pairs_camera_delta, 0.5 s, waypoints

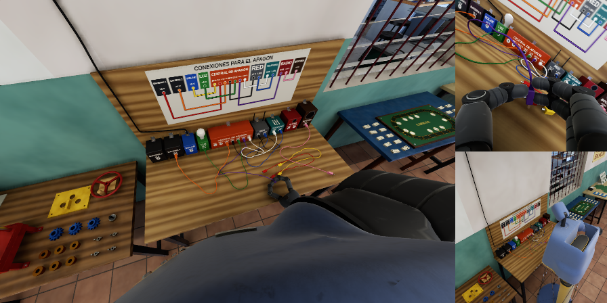R 272 168 899, -46 -66 60, 75 -65 -14, 5, tips 0 -16 158, 15 10 160, -15 13 160. Base. Head -20 54. Camera 879, -1 -59 -81

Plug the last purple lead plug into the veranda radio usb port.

position x=+0 y=+2 z=-1 rotation rx=+0.0 ry=-0.5 rz=-0.6 grip=-5 thumb thumb_x=+0 thumb_y=+8 thumb_z=-4 index index_x=+0 index_y=-7 index_z=-4 middle middle_x=+0 middle_y=-7 middle_z=-4 | base forward=+0 left=+0 turn_left=+0.0
